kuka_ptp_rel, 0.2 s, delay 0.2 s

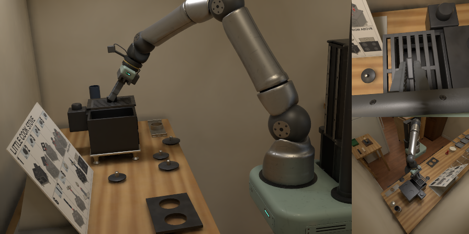R joints 44 25 -4 90 39 47 108, 536 -387 236, 58 2 -82, 2 -100 0, 12. Torso joints 462. Base. Camera 484 1094 606, -11 -95 -30, -99 13 -5

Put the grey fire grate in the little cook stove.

PTP_REL {A1 0.23, A2 1.65, A3 -0.02, A4 -0.78, A5 0.42, A6 -0.70, A7 -0.45}
GRIP(0.0)
